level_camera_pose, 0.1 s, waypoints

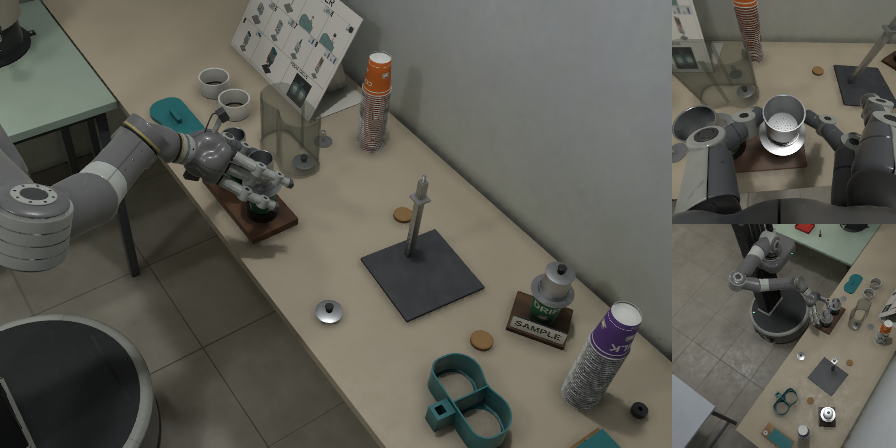R -106 1041 1152, 74 53 41, 49 -1 -87, 50, tips 0 -38 176, 30 105 171, 0 35 178, -30 106 170. Base. Camera 1217, 4 73 69, 100 -6 0
R474760538574553541549499413050t500500500i500500500m500500500r500500500 B500500500

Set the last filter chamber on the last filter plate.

R474763538574553541549499413036t500504499m500494499
